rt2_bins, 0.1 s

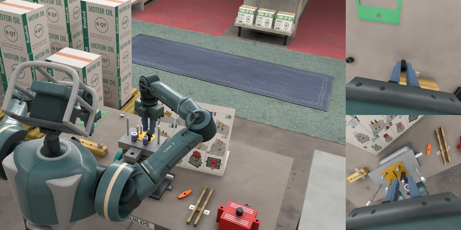R 442 -116 271, 0 0 -100, -26 -97 0, 24. L 592 267 54, 1 0 -100, 0 -100 0, 15. Base. Camera -722 -667 1165, 79 31 -54, 39 -92 5

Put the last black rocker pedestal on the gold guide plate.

0 132 123 142 129 130 126 199 127 117 142 128 128 128 255 128 128 128
